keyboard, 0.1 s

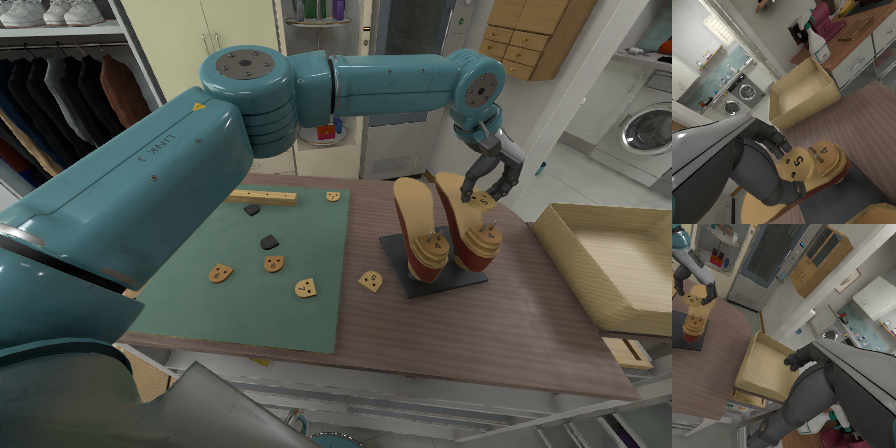R 500 108 71, 0 100 0, 45 0 89, 96, tips 15 -12 123, 21 106 124, 4 106 125. L 281 291 377, -1 100 -1, -97 -1 -22, 44, tips 15 -17 124, 24 -75 125, 7 -76 125. Base. Head 27 45. Camera 511, 0 70 71, 100 0 0

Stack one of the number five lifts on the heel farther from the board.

L> d2 f2 w1 x14
